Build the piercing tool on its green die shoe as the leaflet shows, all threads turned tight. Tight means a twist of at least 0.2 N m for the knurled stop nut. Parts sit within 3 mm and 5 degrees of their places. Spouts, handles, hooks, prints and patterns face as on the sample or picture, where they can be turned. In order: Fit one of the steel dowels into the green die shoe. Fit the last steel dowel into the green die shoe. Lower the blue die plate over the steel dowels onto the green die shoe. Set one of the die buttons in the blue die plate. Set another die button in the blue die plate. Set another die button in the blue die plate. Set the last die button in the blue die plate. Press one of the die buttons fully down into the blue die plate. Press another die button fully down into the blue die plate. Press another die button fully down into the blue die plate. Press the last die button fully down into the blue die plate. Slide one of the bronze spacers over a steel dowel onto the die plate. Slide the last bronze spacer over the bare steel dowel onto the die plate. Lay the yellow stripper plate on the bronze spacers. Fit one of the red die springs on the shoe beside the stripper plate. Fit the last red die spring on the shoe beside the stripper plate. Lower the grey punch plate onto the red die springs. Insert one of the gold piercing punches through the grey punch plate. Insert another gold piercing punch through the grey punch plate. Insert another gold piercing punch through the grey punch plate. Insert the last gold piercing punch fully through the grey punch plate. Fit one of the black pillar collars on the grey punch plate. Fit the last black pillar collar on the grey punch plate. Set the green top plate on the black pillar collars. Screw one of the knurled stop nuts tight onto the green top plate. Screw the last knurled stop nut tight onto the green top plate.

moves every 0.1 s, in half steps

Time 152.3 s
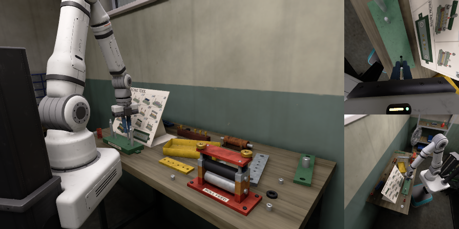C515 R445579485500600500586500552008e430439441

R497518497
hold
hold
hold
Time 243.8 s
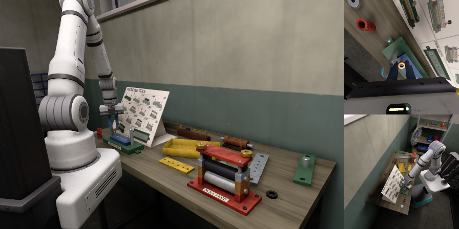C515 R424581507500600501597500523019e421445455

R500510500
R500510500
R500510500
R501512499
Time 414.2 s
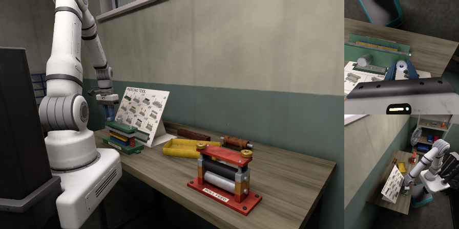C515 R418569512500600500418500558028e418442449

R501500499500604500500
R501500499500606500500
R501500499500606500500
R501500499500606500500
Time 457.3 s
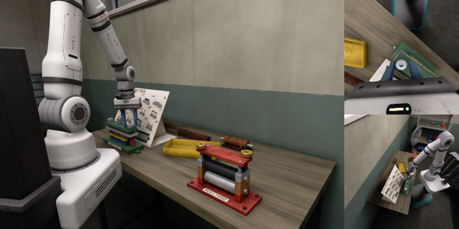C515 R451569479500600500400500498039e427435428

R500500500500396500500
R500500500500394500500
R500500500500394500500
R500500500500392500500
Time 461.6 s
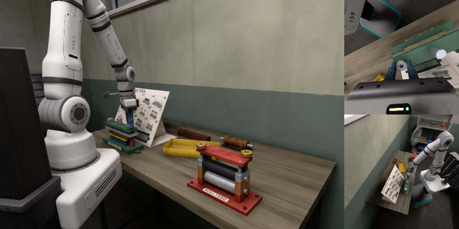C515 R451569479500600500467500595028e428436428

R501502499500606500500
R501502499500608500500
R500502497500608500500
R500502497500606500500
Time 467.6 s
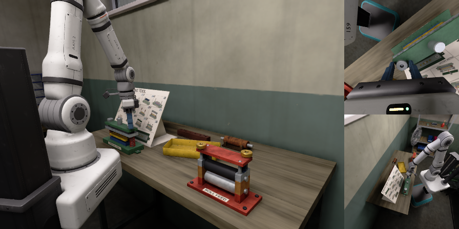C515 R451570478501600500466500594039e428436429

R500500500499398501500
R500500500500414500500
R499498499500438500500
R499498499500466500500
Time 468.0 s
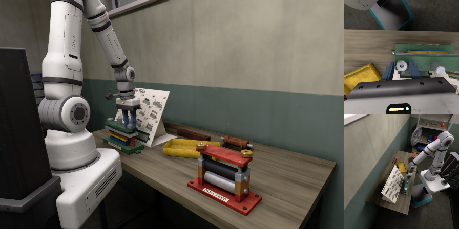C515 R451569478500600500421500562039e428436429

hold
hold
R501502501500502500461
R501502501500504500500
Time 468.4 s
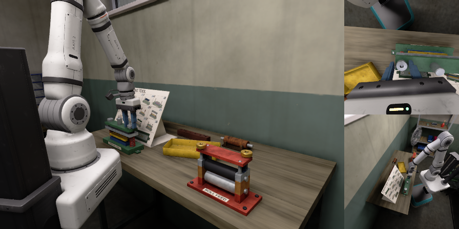C515 R451570479500600500421500561039e428436429

R501502501500522500500
R500500500500546500500
R500500500500572500500
R500500500501594499500
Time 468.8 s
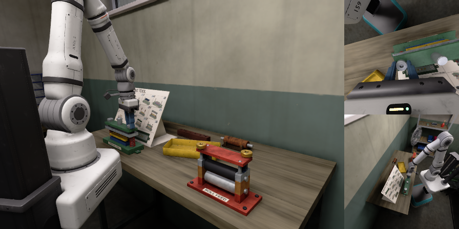C515 R451570479500600500451500587029e428436429

R500500500501604499500
R500500500500606500500
R500500500500604500500
R500500500500604500500
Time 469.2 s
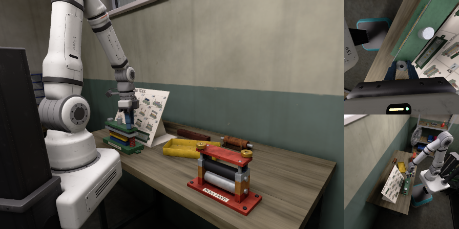C515 R451570479500600500526500597029e428436429

R500500500501606499500
R500500500501606499500
R500500500501606499500
R500498500501606499500
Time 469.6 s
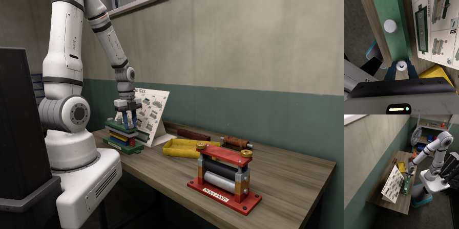C515 R451570479500600500587500550029e428436429

R500498500501606499500
R500498500501604499500
R500498500501604499500
R500498500501606499500
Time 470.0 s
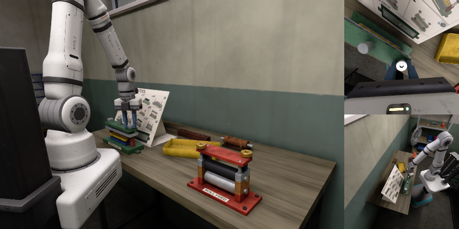C515 R451570479500600500597500475029e428436429

R500498500501606499500
R500498500500606497500
R500498500500606497500
R500498500500604497500
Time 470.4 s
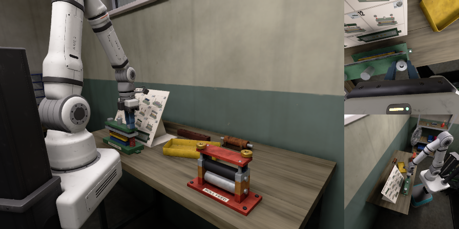C515 R451570479500600500551500414029e428436429

R500498500500604497500
R500498500500606500500
R500498500500606500500
R500498500500606500500
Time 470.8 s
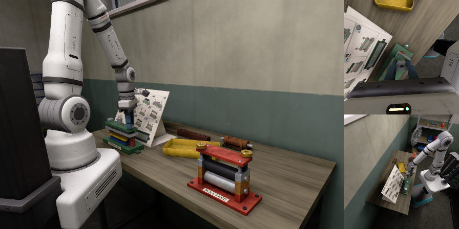C515 R451570479500600501476501403028e428436429

R500498500500606500500
R500498500500606500500
R500498500500606500500
R500498500500604500500
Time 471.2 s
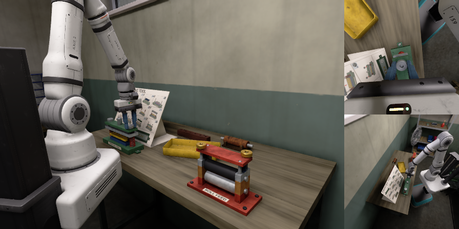C515 R451570479500600500415500448028e428436429

R500498500500604500500
R500498500500602500500
R500498500500584500500
R500498500500562500500
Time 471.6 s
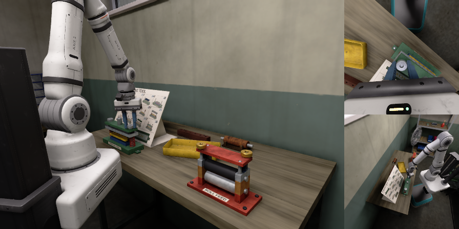C515 R451570479500600500401500512028e428436429

R500498500500534500500
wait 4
R500496500
hold
hold
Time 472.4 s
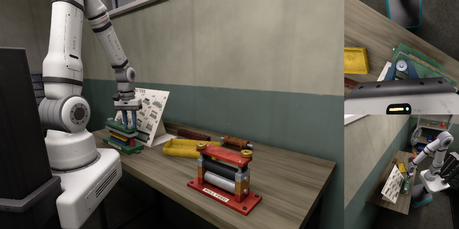C515 R451570479500600500402500522028e428436429

R500496500500488500511
R500496500500470500500
R500496500500438500500
R500496500500410500500
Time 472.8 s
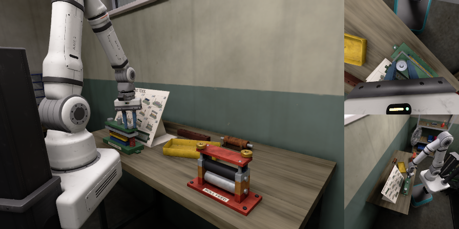C515 R451570479500600500401500489028e428436429

R500496500500396500500
R500496500500394500500
R499498499500394500500
R500500500500394500500
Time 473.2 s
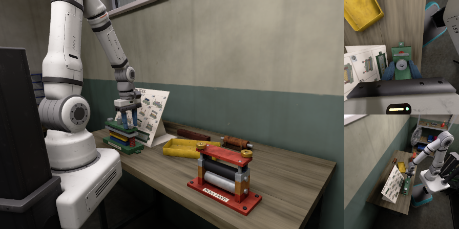C515 R451569479500600501437501422039e428436429

R500500500500394500500
R500500500499394499500
R500500500499394499500
R499500499499394501500
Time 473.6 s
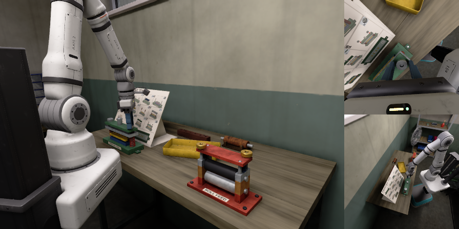C515 R451570479501600501511500401039e428436429

R500500500499394501500
R500500500500394500500
R500500500500392500500
R500500500500392500500
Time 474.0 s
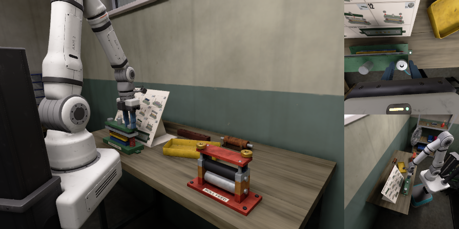C515 R451570479500600501578500438039e428436429

R500500500500394500500
R500500500500394500500
R500498500499394499500
R501500499499398499500
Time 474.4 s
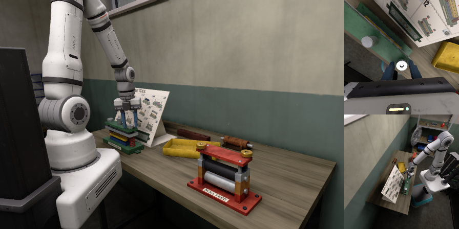C515 R451570479501600500599499511039e428436429

R500500500500416500500
R500500500499438501500
R500498500500466500500
hold
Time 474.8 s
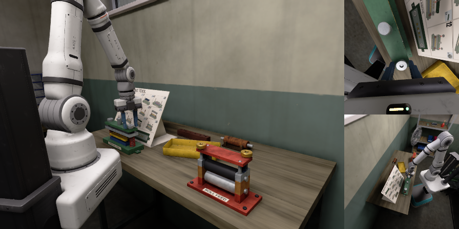C515 R451570479500600501588499548039e428436429

hold
hold
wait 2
R500502500
hold
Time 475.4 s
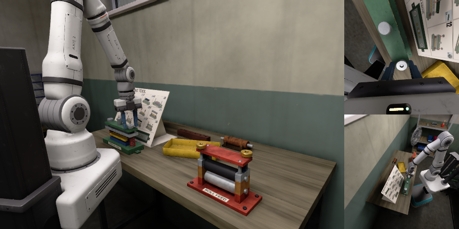C515 R451570479501600501588499547039e428436429

hold
hold
R500500500500500500461
hold
hold
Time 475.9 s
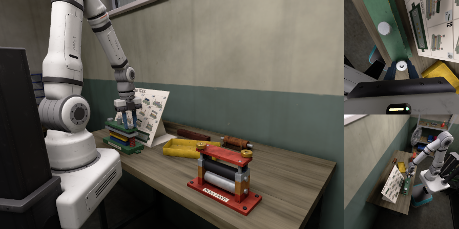C515 R451570479500600501588499547029e428436429

hold
hold
hold
R500500500500504500500
R500500500500518500500
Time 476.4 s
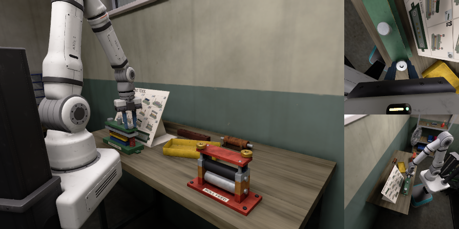C515 R451570479500600501589499545029e428436429

R500500500500536500500
R500500500500558500500
R500500500500576500500
R500500500500578500500
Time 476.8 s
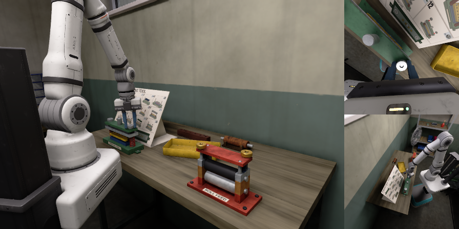C515 R451570479500600500600500501029e428436429

R500500500500572500500
R500500500500566500500
R500500500500564500500
R500500500500564500500
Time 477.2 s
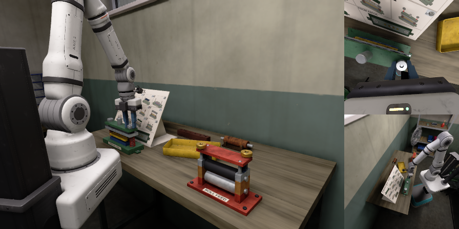C515 R451570479500600500589500453029e428436429

R500500500500566500500
R500500500500566500500
R500500500500564500500
R500500500501564499500
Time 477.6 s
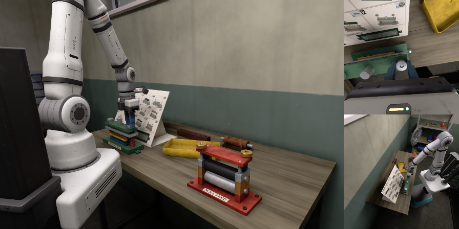C515 R451570479500600500557500418029e428436429

R500500500501566499500
R500500500500566500500
R500500500500564500500
R500500500500564500500
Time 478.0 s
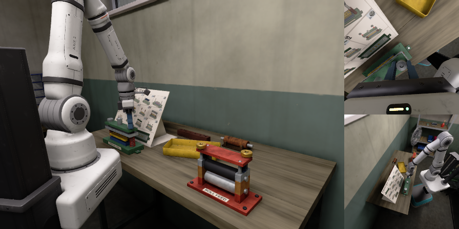C515 R451570479500600500513500401029e428436429

R500500500500562500500
R500500500500498500500
hold
hold
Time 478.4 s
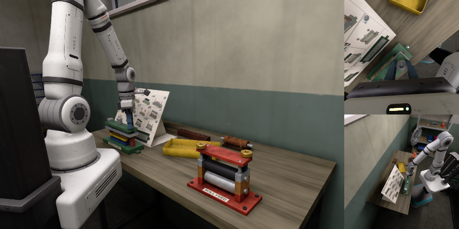C515 R451570479500600500507500400028e428436429

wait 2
R500500500500504500500
R500500500500508500500
R500500500500510500500
hold
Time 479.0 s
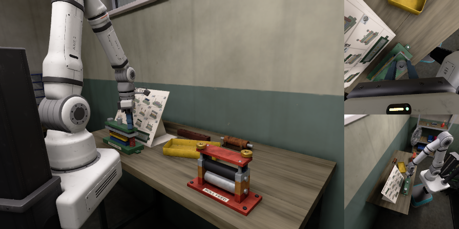C515 R451570479500600500505500400028e428436429

hold
R500500500500504500532
hold
hold
hold
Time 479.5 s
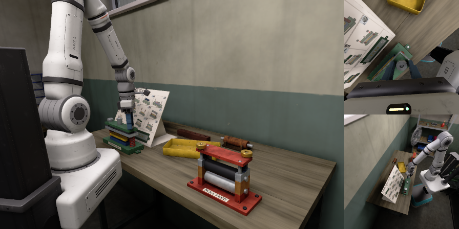C515 R451570479500600500504500400043e428436429

hold
hold
hold
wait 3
R500498500
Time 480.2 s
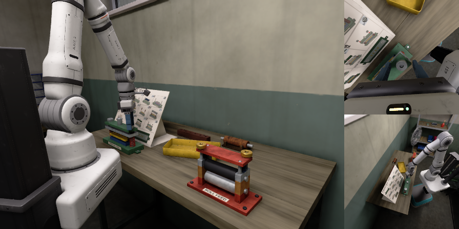C515 R451570479500600500503500400060e428436429

R500488500
R500476500
R500468494
R501462490
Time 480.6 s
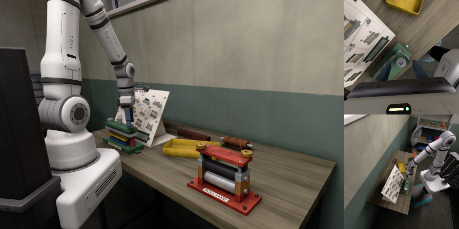C515 R451565478500600500503500400060e426435425

R502448483
R503434473
R503434465
R506442462
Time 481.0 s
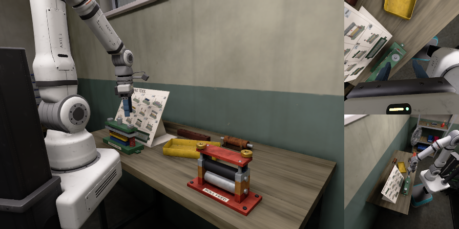C515 R452552472500600501503501400060e420433411

R505458469
R503472479
R502486489
hold
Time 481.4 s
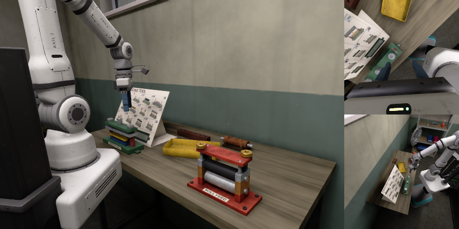C515 R453546468500600500503500400060e415433402

R500500500
hold
hold
hold
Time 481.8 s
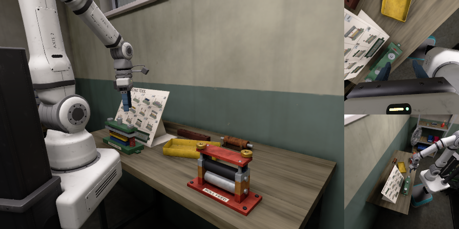C515 R452546468500600500503500400060e415433402

hold
hold
hold
hold
